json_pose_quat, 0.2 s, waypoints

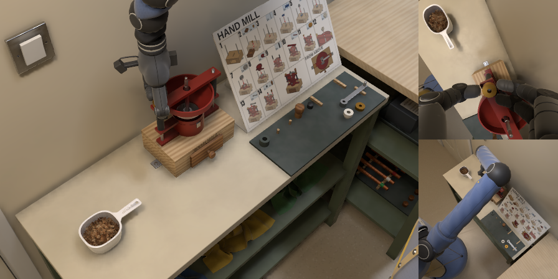R 788 -108 217, 0 0 -100, 72 -70 0, 27, tips 0 -25 158, 15 25 160, -15 24 160. Base. Camera 243 515 1095, 34 -53 -78, -84 -55 0
{"arm": {"position": [0.788, -0.108, 0.217], "rotation": [0.002, 0.921, 0.390, 0.001], "gripper": 0.027, "thumb": [0.000, -0.025, 0.158], "index": [0.015, 0.025, 0.160], "middle": [-0.015, 0.024, 0.160]}, "base": [0.000, 0.000, 0.000]}

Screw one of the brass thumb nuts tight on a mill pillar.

{"arm": {"position": [0.789, -0.108, 0.217], "rotation": [0.002, 0.925, 0.380, 0.000], "gripper": 0.022, "thumb": [0.000, -0.021, 0.158], "index": [0.015, 0.021, 0.160], "middle": [-0.015, 0.021, 0.160]}}
